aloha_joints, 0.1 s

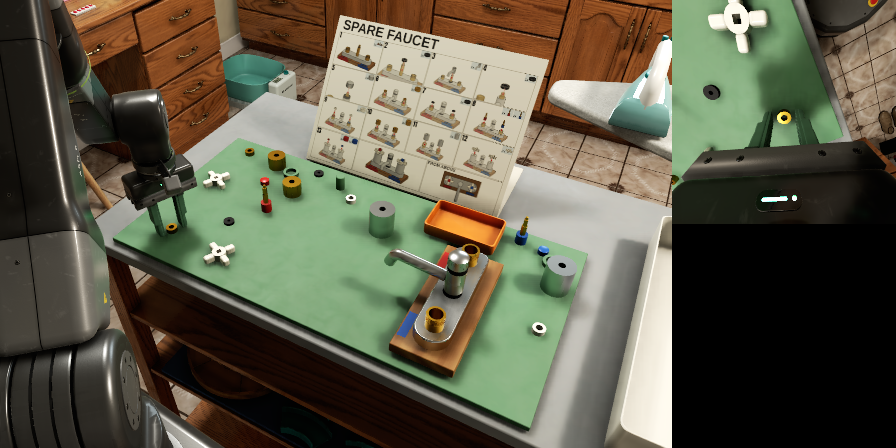R joints -47 51 89 0 40 157, 448 320 29, 0 0 -100, -94 33 0, 32. Torso joints 491. Base. Camera -39 -360 715, 63 41 -66, 55 -84 0
[-0.819, 0.891, 1.550, -0.003, 0.699, 2.732, 0.29, 0.491, 0.000, 0.000, 0.000]

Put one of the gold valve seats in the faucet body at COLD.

[-0.818, 0.891, 1.549, -0.003, 0.701, 2.731, 0.00, 0.491, 0.000, 0.000, 0.000]
